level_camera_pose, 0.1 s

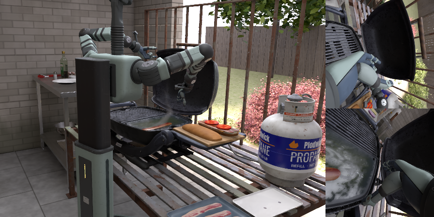R 128 419 1878, -1 100 2, -27 -2 96, 81, tips 13 -16 100, 18 95 101, 3 96 102, -11 96 99. L -45 114 1956, 100 -1 4, 2 -77 -64, 39, tips 12 -4 104, 13 -74 105, 6 -37 62, -8 -34 55. Base. Camera 772, 1 24 97, 100 -2 0
R532605720499600502473498596081t500500500i500500500m500500500r500500500 L489528739600499504502423436039t500500500i500500500m500500500r500500500 B500500500

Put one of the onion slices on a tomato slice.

L489528739600499504501423436039m500500499 B518557534
